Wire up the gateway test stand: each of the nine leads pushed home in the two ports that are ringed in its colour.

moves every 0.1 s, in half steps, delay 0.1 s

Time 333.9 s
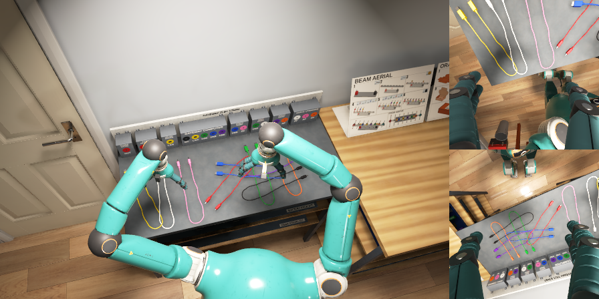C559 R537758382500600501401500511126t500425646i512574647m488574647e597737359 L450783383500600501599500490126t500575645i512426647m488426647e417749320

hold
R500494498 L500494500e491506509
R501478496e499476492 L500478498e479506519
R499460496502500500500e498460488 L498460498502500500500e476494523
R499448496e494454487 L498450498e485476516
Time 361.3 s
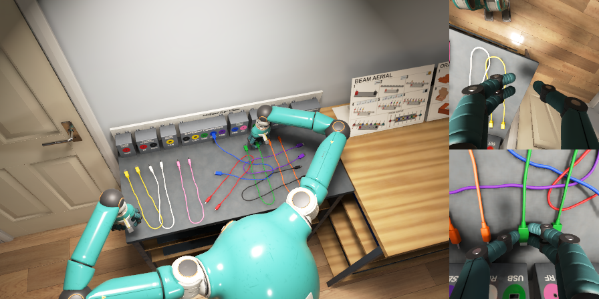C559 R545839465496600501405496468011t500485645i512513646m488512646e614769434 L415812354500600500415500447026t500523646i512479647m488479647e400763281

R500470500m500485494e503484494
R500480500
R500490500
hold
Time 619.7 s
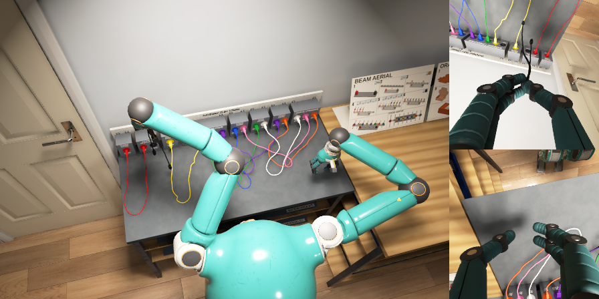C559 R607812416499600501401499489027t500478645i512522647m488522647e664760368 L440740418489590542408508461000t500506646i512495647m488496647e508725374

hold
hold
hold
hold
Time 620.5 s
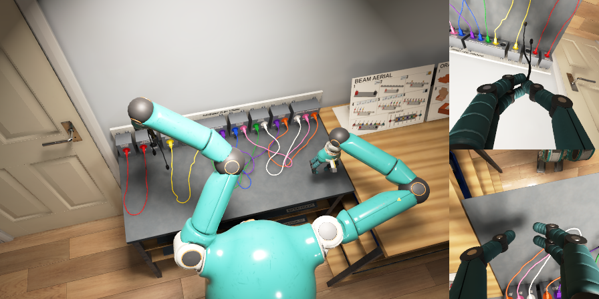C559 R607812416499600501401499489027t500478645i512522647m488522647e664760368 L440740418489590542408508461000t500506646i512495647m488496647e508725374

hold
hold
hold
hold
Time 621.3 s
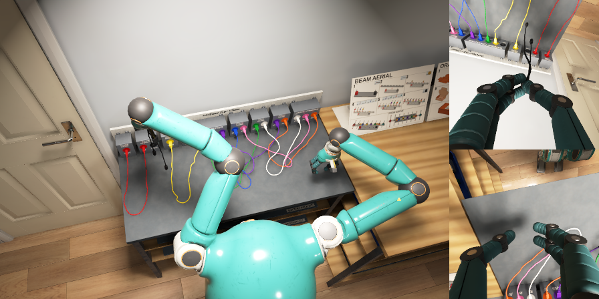C559 R607812416499600501401499489027t500478645i512522647m488522647e664760368 L440740418489590542408508461000t500506646i512495647m488496647e508725374

hold
hold
hold
L495504503
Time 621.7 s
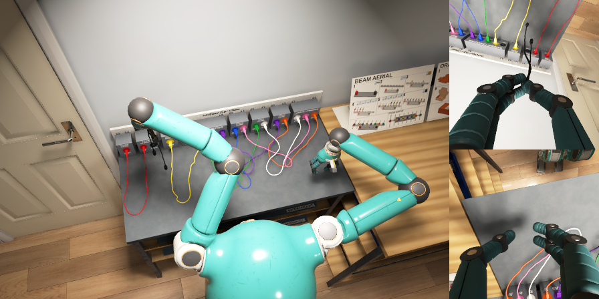C559 R607812416499600501401499489027t500478645i512522647m488522647e664760368 L440740418489590542408508461000t500506646i512495647m488496647e508725374

L489510504498500500500
L483518507496498497500
L476526510494498497500
L470536512494498497500e479504517
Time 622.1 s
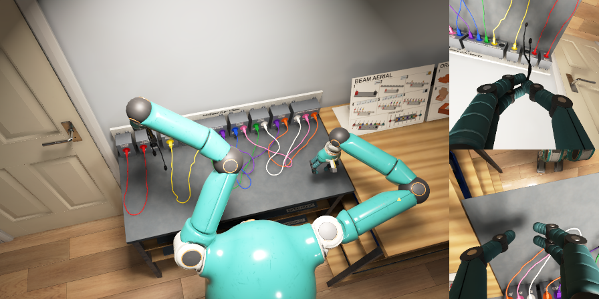C559 R607812416499600501401499489027t500478645i512522647m488522647e664760368 L438743419490591541409508460000t500506646i512495647m488496647e506726375

L466542511492498497500e477506519
L469552505490496496500e480514523
L476560496488496496500e490520523
L492560485486496496500e503522519
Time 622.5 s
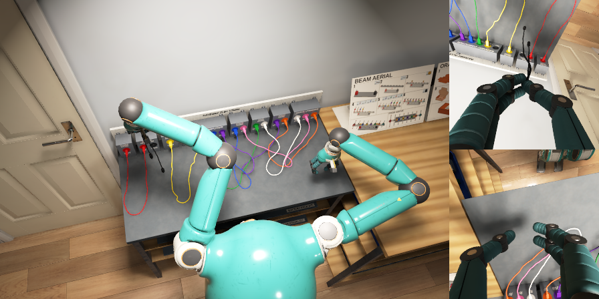C559 R607812416499600501401499489027t500478645i512522647m488522647e664760368 L431752421492593535410508458000t500506646i512495647m488496647e501728380

L506556473484496496500e514522512
L517552466484496498500e525522508
L524548461486496498500
L530546462488498496500
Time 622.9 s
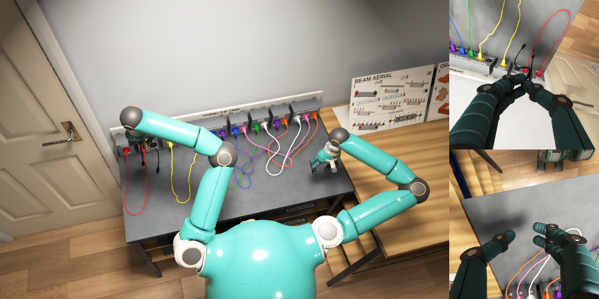C559 R607812416499600501401499489027t500478645i512522647m488522647e664760368 L431765415493597525411506454000t500506646i512495647m488496647e504732383

L532548462487496494500
L532548466487496494500
L531548468487496492500
L531550470486498488500
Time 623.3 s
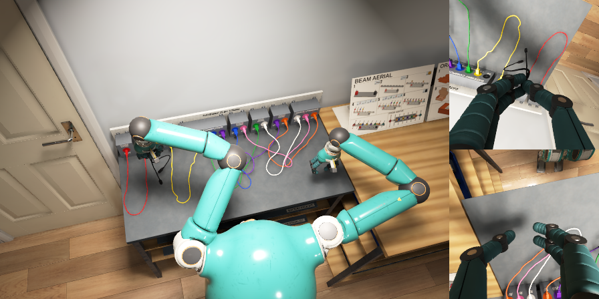C559 R607812416499600501401499489027t500478645i512522647m488522647e664759368 L438775407496599516413505451000t500506646i512495647m488496647e511738383

L533550473486498486500
L534552475486496484500
L534552477487496482500
L534552479486496484500
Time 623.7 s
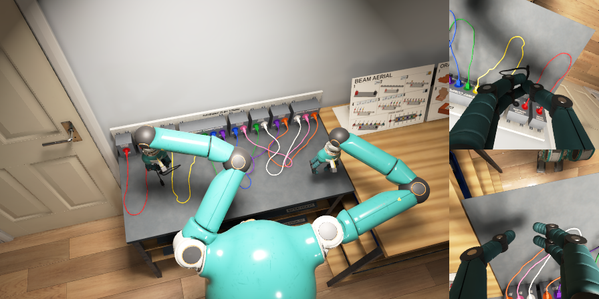C559 R607812416499600501401499489027t500478645i512522647m488522647e664759368 L446786400506600506415509449000t500506646i512495647m488496647e514742385

L535554481486496484500
L535554483489496482500e509518505
L533554483489496482500e505514505
L535554483490496484500e507502497
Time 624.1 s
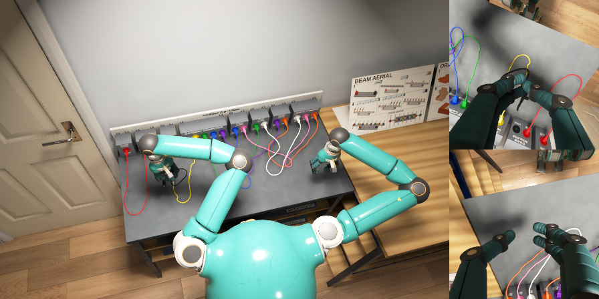C559 R607812416499600500401499489027t500478645i512522647m488522647e664759368 L454798396519598497418514445000t500506646i512495647m488496647e516747386

L535556485492496487500e509502495
L534554487494496489500e510514500
L536556487494496489500e514526504
L536556489496496489500
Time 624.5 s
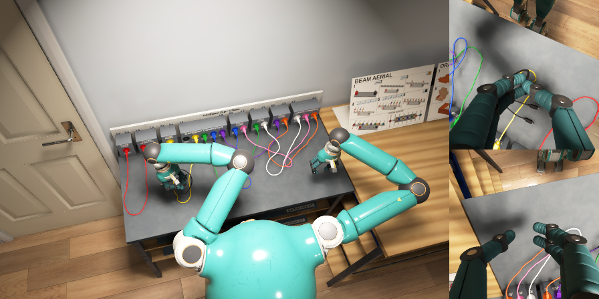C559 R607812416499600500401499489027t500478645i512522647m488522647e664760368 L462810392530595492421519441000t500506646i512495647m488496647e518749386

L534556491496496487500e505516505
L534556491494496487500e504502501
L536554491496496489500e504510501
L534554491496496489500e509522505
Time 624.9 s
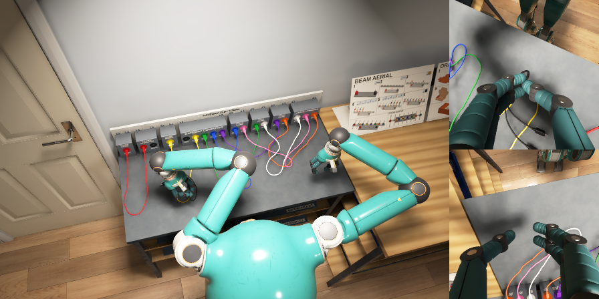C559 R607812416499600501401499489027t500478645i512522647m488522647e664759368 L470822390539592489425524438000t500506646i512495647m488496647e520753387

L532550491496496489500
L526544492495498491500
L521534495497498493500
L515522496499498496500
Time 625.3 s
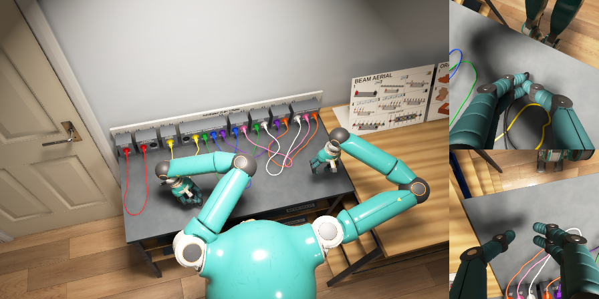C559 R607812416499600501401499489027t500478645i512522647m488522647e664760368 L477833388546588487429527435000t500506646i512495647m488496647e521758388

L510514498t500485493i500511495m500511495
L504508499500500498500t500493496i500505497m500504497
Lt500506499i500493499m500492499
L500500500t500516500i500485500m500484500
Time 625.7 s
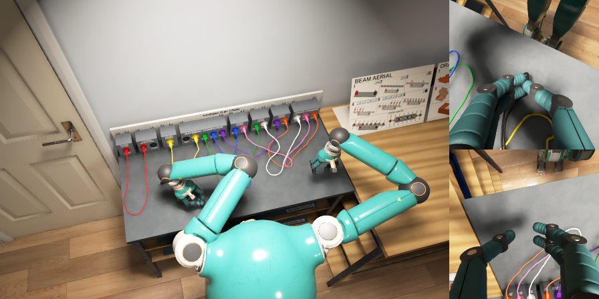C559 R607812416499600501401499489027t500478645i512522647m488522647e664760368 L479837387548587487430529435000t500506646i512494647m488495647e521761389

Lt500518500i500483500m500483500
Lt500514500i500487500m500487500
Lt500505500i500494500m500494500
Li500499500m500498500
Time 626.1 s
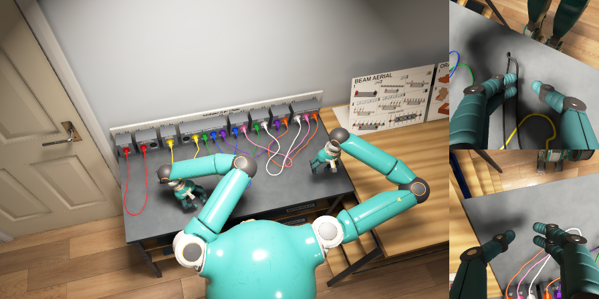C559 R607812416499600501401499489027t500478645i512522647m488522647e664760368 L479837387548587487430529435025t500522645i512480646m488480646e521761389

hold
hold
hold
hold
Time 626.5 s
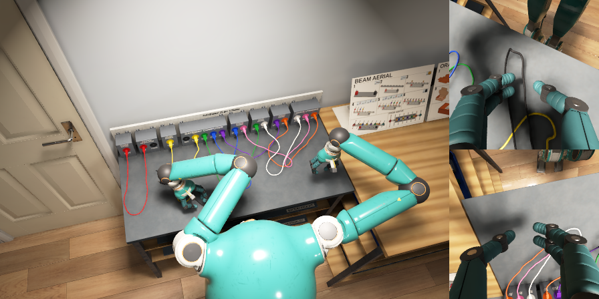C559 R607812416499600501401499489027t500478645i512522647m488522647e664760368 L479837387548587487430529435028t500523645i512478646m488478646e521761389

hold
hold
hold
hold
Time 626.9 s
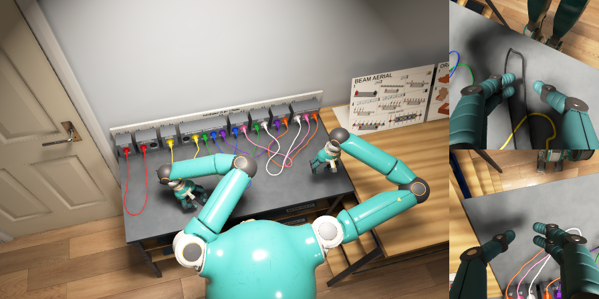C559 R607812416499600501401499489027t500478645i512522647m488522647e664760368 L479837387548587487430529435027t500523645i512478646m488478646e521761389

L496492501
L490484502
L483470505
L474458510
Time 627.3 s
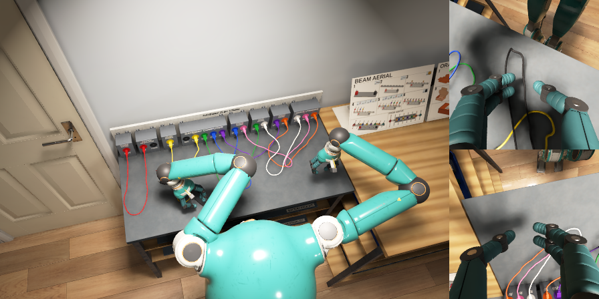C559 R607812416499600501401499489027t500478645i512522647m488522647e664760368 L478835388548587487430529435027t500523645i512478646m488478646e520760389

L467450517501498506500
L460448522502496512500
L459450528505496521500
L461458530506496529500
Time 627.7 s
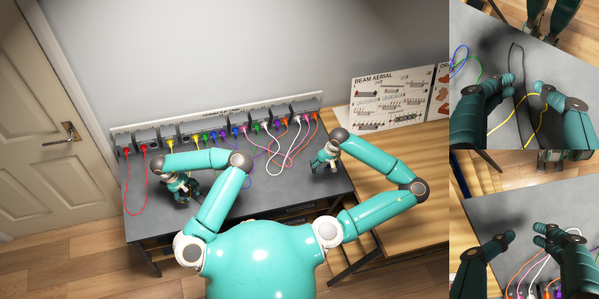C559 R607812416499600501401499489027t500478645i512522647m488522647e664760368 L471825391544589488430526434027t500523645i512478646m488478646e517754389

L463466531507494533500
L465470533509494534500
L464472535509494532500
L465476533508496530500
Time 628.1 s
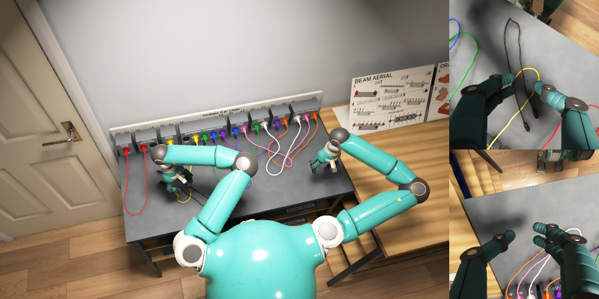C559 R607812416499600501401499489027t500478645i512522647m488522647e664760368 L462817398522597494428512432027t500523645i512478646m488478646e522753386

L469482530506496525500
L474486526505498519500
L481488519504498513500
L486492512503498509500
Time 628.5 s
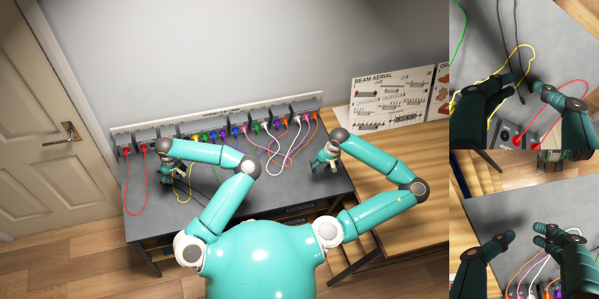C559 R607812416499600501401499489027t500478645i512522647m488522647e664760368 L455813405504600499428502431027t500523645i512478646m488478646e524756385

hold
hold
L500500500
hold
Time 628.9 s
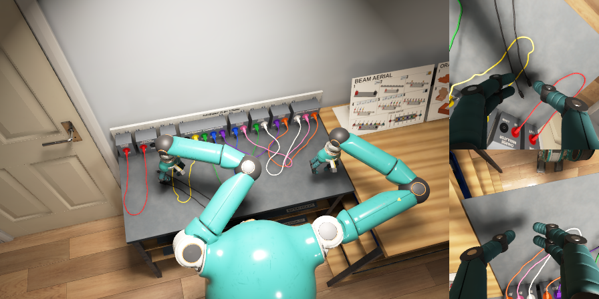C559 R607812416499600501401499489027t500478645i512522647m488522647e664760368 L453812406500600500429500430027t500523645i512478646m488478646e524756385

hold
hold
hold
hold
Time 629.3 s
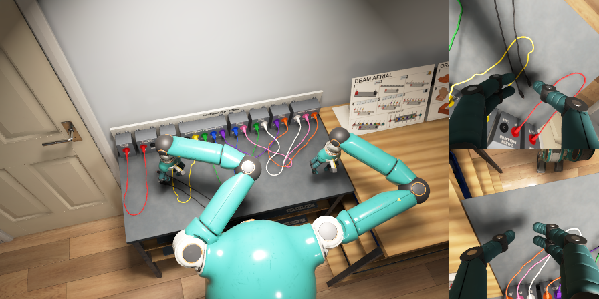C559 R607812416499600501401499489027t500478645i512522647m488522647e664760368 L453812406500600500429500430027t500523645i512478646m488478646e524756385

hold
hold
hold
hold
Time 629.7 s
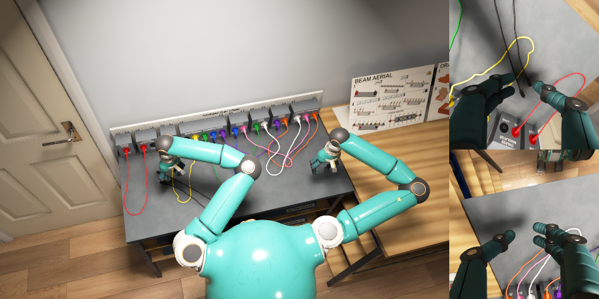C559 R607812416499600501401499489027t500478645i512522647m488522647e664760368 L453812406500600500429500430027t500523645i512478646m488478646e524756385

hold
hold
hold
hold
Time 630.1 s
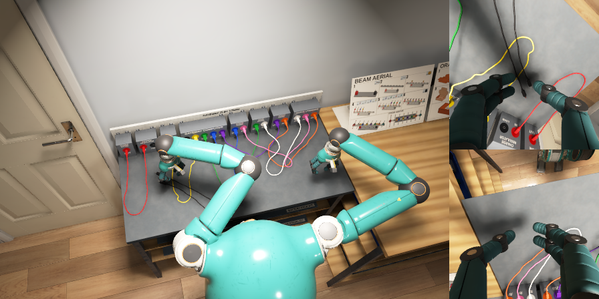C559 R607812416499600501401499489027t500478645i512522647m488522647e664760368 L453812406500600500429500430027t500523645i512478646m488478646e524756385

L491502507500498500500t500498500i500502500m500501500
L479504517502496500500i500501500
L463506531502490500500t500494498i500504499m500504499e466494523
L449508541502484500500t500499500i500500501m500499500
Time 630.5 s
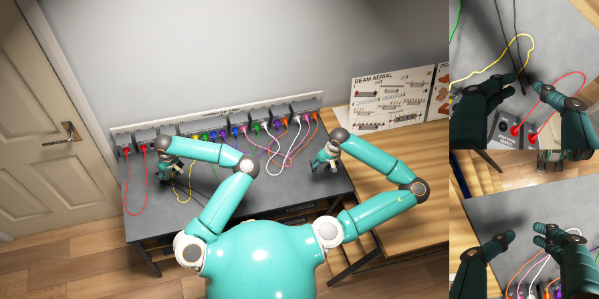C559 R607812416499600501401499489027t500478645i512522647m488522647e664760368 L451812408500600500430500429025t500521645i512479646m488478646e522756386

L435512553504478499500t500495499i500504500m500503500
L426514559504474501500t500501501i500501501m500501501
L431512556504476501500t500498500i500503499m500502500
L442510546504480501500t500502501i500499500m500501501
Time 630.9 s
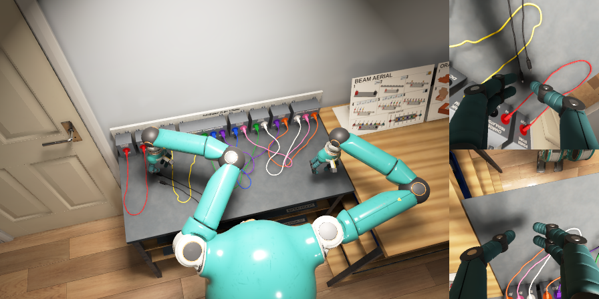C559 R607812416499600501401499489027t500478645i512522647m488522647e664759368 L437815419500600502442502419019t500518645i512482647m488481646e508757395

L458506534504488501500i500499500
L475504520504494501500
L488502510
hold
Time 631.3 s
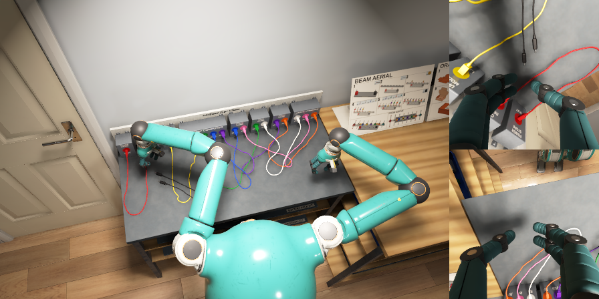C559 R607812416499600501401499489027t500478645i512522647m488522647e664759368 L427816427500600504450503413020t500519645i512482646m488481647e498758399

L500500500500500500500
hold
L500502498
L504506499
L509510497
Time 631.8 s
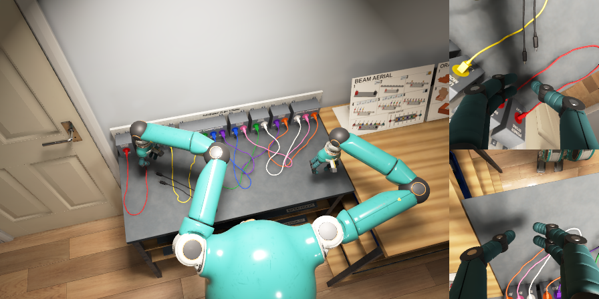C559 R607812416499600501401499489027t500478645i512522647m488522647e664759368 L427817427499600504451504413021t500519646i512482647m488481647e498759399

L513516494500498500500e515502496
L518526491e519504495
L522536489
L522546491
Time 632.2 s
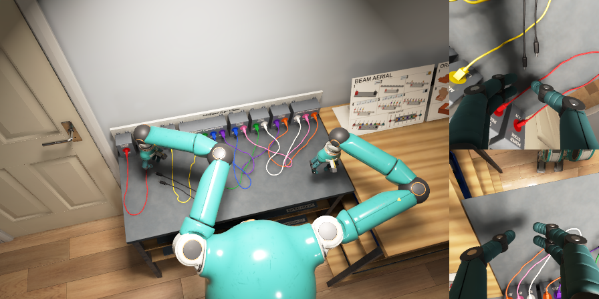C559 R607812416499600500401499489027t500478645i512522647m488522647e664760368 L430821425499600505451504413021t500519646i512482647m488481647e501760399

L515558494500498500500
L509564495
L503562496
L500556500
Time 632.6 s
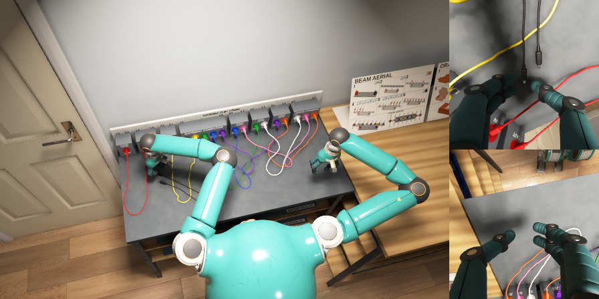C559 R607812416499600501401499489027t500478645i512522647m488522647e664760368 L433834424499600505452504412021t500519646i512482647m488481647e504766399

L500546500
L500536500
L500526500e498508502
L500518500
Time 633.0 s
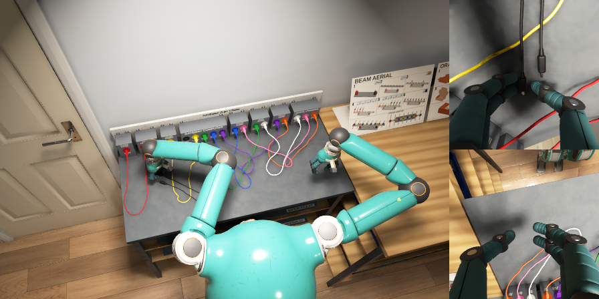C559 R607812416499600501401499489027t500478645i512522647m488522647e664760368 L433843424500600504452504412021t500519646i512482647m488481647e504772400

L500508500
hold
hold
L500506502t500495500i500505500m500506499
hold
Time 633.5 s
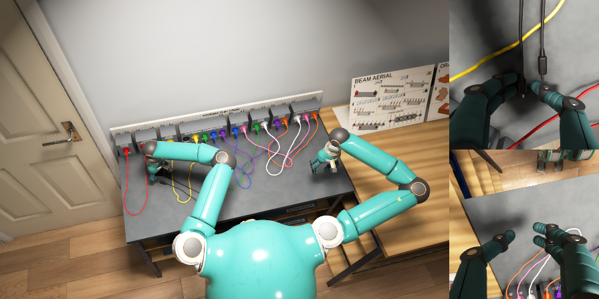C559 R607812416499600501401499489027t500478645i512522647m488522647e664759368 L433845424499600505452504412020t500519645i512482647m488482647e504773400

L501508504500502500500i500505500m500506500
L501508504t500495500i500505500m500505500
Li500505500m500505500
L502506502t500495500i500505500m500505500
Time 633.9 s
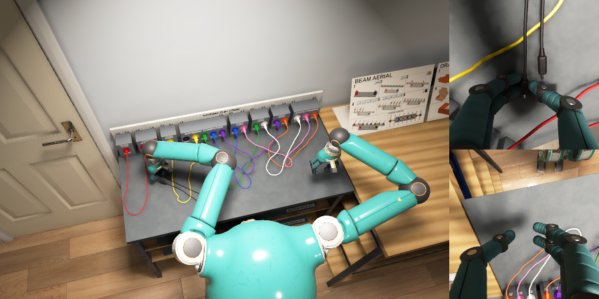C559 R607812416499600501401499489027t500478645i512522647m488522647e664759368 L433845424499600504451503413010t500515645i512488647m488488647e504773401

L502500502t500497499i500503499m500503499
L502492502t500489495i500508496m500508496
L502478502t500481490i500514493m500514493
L500464500t500479489i500515492m500515492
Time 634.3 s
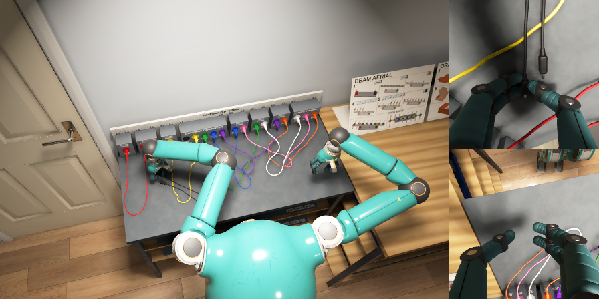C559 R607812416499600500401499489027t500478645i512522647m488522647e664759368 L433844424499600504451503413007t500514645i512489646m488490647e504773400

L500460500t500486493i500511495m500511495
L500462500i500510496m500510496
L500470500t500487495
L498482500
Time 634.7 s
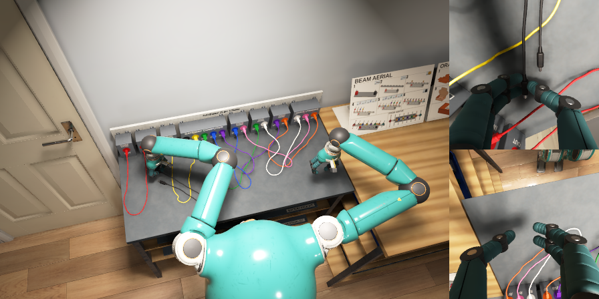C559 R607812416499600501401499489027t500478645i512522647m488522647e664759368 L433835424499600505451504413006t500513645i512489646m488490646e505769400

L500492500
hold
hold
hold
L502490502
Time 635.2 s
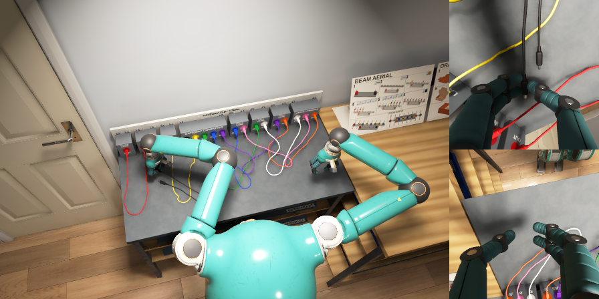C559 R607812416499600501401499489027t500478645i512522647m488522647e664759368 L433834424499600504451503413006t500513645i512489646m488490646e505767399

L506476503500504500500
L511460506502514500500e507474491
L519450509502522502500e512464486
L533442519504532503500
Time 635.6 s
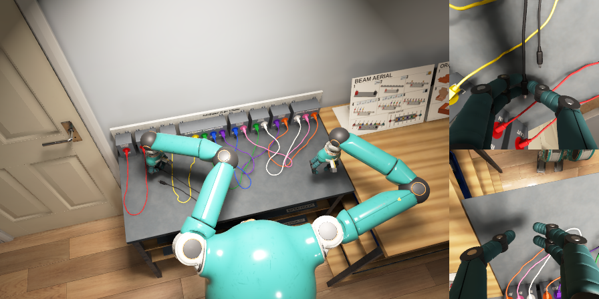C559 R607812416499600501401499489027t500478645i512522647m488522647e664759368 L434829425499600505447504415006t500513645i512489646m488490646e506765398

L549442526504542503500
L564454534503548505500
L574474542503552507500
L577496548503554507500
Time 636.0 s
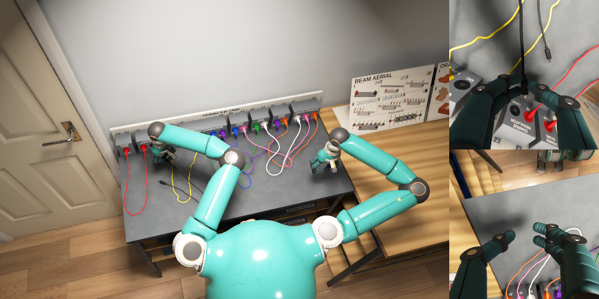C559 R607812416499600501401499489027t500478645i512522647m488522647e664760368 L444817431499600508425504434006t500513645i512489646m488490646e513759393

L574510556503554507500
L562528560503550507500e519516493
L547542562503542505500
L528544557501530504500t500486493i500512495m500511495
